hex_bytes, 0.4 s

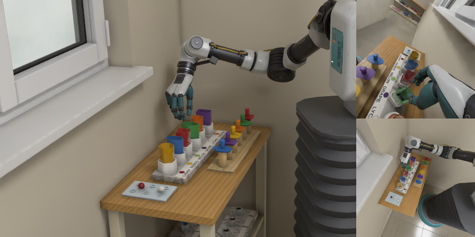R -6 665 1863, 9 100 -4, -54 1 -84, 29, tips 15 25 124, 23 69 126, 6 69 125, -10 41 64, -21 39 59. Base. Camera 809, -2 34 94, 100 5 0

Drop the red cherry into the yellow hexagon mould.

873CB18027DF7AD957B118008008008008008008008008008007F18157FE7FE80E800800800
